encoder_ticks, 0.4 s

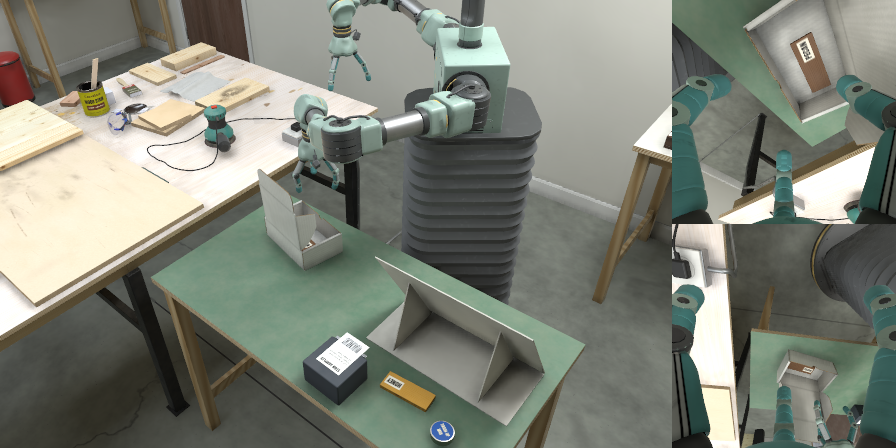R joints 114 58 -100 123 -110 112 87, 395 -272 381, 0 0 -100, -50 86 0, 142, tips 0 -82 147, 71 41 147, -71 41 147. L joints 93 35 -102 109 -120 95 86, 466 143 240, 1 0 -100, 76 65 0, 103, tips 0 59 147, 52 -30 147, -52 -30 147. Torso joints 491. Base. Camera 273 1615 1236, 7 -78 -62, -100 -6 -4
3345,2704,911,3444,792,3325,3042,142,0,-82,147,71,41,147,-71,41,147,3107,2442,892,3292,680,3131,3032,103,0,59,147,52,-30,147,-52,-30,147,491,0,0,2048

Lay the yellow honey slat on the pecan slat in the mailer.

3343,2704,911,3445,791,3324,3043,142,0,-82,146,71,41,147,-71,41,147,3229,2547,914,3371,752,3225,2974,104,0,60,147,52,-30,147,-52,-30,147,492,0,0,2048
